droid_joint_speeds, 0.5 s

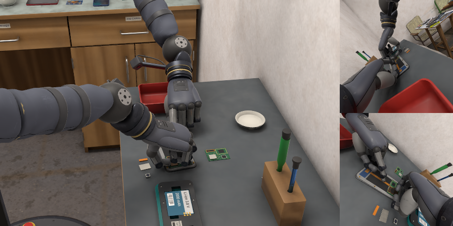R joints 25 43 -70 96 3 -39 59, 467 -158 882, 8 3 -100, 94 33 8, 3, tips 17 33 107, 18 58 109, 6 44 67, -10 40 60, -21 40 54. L joints 44 20 -92 60 -35 25 75, 466 -40 867, 5 -37 -93, -14 92 -37, 0, tips 32 -78 94, 28 -110 121, 5 -41 64, -10 -38 59, -22 -37 55. Torso joints 921. Base. Camera 509 -868 1489, -6 83 -56, 100 7 -1

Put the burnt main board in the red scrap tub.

[0.01, 0.01, 0.00, 0.02, 0.01, -0.02, 0.00, 1.00, 0.000, 0.000, 0.000, 0.000, 0.000, 0.000, 0.000, 0.002, -0.006, -0.002, 0.003, -0.003, -0.001, 0.002, -0.002, -0.01, 0.00, 0.00, 0.00, 0.00, 0.00, -0.01, 1.00, 0.000, 0.000, 0.000, 0.000, 0.000, 0.000, 0.000, 0.000, 0.000, 0.000, 0.000, 0.000, 0.000, 0.000, 0.000, 0.000, 0.000, 0.000, 0.000]
